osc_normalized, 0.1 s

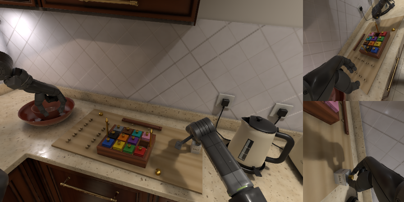R 652 -322 79, 32 -44 -84, 82 58 0, 4, tips 15 32 125, 16 58 126, 6 44 74, -10 40 66, -22 39 59. L 442 262 224, 0 0 -100, -87 50 0, 32, tips 15 -23 124, 24 -70 126, 6 -70 125, -10 -41 66, -21 -39 60. Base. Camera 46 -227 588, 85 20 -49, 28 -96 8

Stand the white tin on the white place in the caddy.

[0.001, 0.000, 0.034, 0.000, 0.000, 0.000, 1.00, 0.001, 0.025, -0.008, 0.004, -0.022, -0.009, 0.000, 0.000, -0.006, 0.000, 0.000, -0.006, 0.000, 0.000, -0.006, 0.000, 0.000, 0.000, 0.000, 0.000, 0.000, 0.34, 0.000, 0.000, 0.000, 0.000, 0.000, 0.000, 0.000, 0.000, 0.000, 0.000, 0.000, 0.000, 0.000, 0.000, 0.000, 0.000, 0.000, 0.000]
